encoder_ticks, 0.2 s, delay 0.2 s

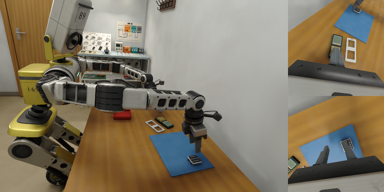R joints 106 47 -117 58 -75 69 14, 602 -408 805, 26 0 -97, -10 -100 -3, 46. L joints 87 13 -90 76 91 -42 -6, 554 -114 810, 29 -67 -68, -92 -40 0, 0. Torso joints 224. Base. Camera 235 -859 1219, 25 89 -38, 97 -24 9
3258,2578,721,2703,1198,2835,2203,46,3033,2201,1028,2913,3085,1570,1980,0,224,0,0,2048

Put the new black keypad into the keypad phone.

3219,2563,759,2576,1229,2835,1981,46,3033,2201,1028,2913,3085,1570,1980,50,224,0,0,2048
